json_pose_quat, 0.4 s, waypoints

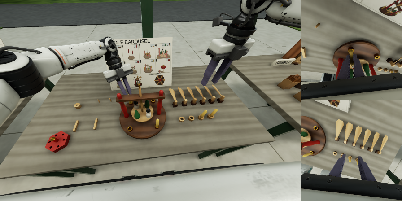R 460 -299 209, 0 0 -100, 18 -98 0, 45. L 510 75 79, -41 -24 -88, 49 -87 1, 12. Base. Head -6 52. Camera 145 -7 502, 62 -6 -78, -10 -100 0
{"right": {"position": [0.460, -0.299, 0.209], "rotation": [0.001, -0.996, -0.089, 0.002], "gripper": 0.045}, "left": {"position": [0.510, 0.075, 0.079], "rotation": [0.064, 0.938, 0.246, -0.234], "gripper": 0.012}, "base": [0.000, 0.000, 0.000], "head": [-0.098, 0.900]}

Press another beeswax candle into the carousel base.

{"left": {"position": [0.510, 0.074, 0.068], "gripper": 0.000}}
